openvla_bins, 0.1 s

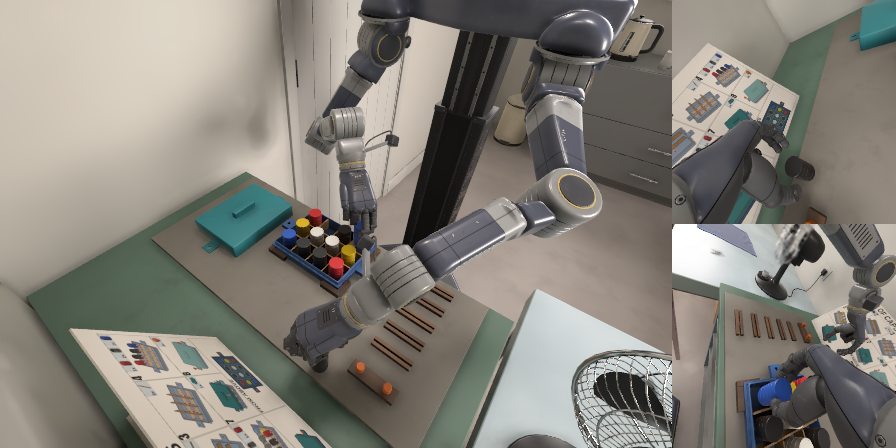R 63 3 768, -1 72 69, 24 68 -70, 27, tips 15 25 124, 24 66 125, 6 68 125, -10 43 56, -22 42 51. L -28 218 579, -2 72 70, 99 -7 9, 56, tips 15 -11 125, 24 -82 126, 6 -82 126, -10 -40 66, -22 -39 60. Base. Camera 656, 2 -72 -70

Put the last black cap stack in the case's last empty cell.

128 130 131 128 128 128 32 128 128 128 128 128 128 128 128 128 128 128 128 128 128 128 128 132 131 128 128 128 86 128 124 128 128 132 128 128 132 128 128 128 128 128 128 128 128 128 128
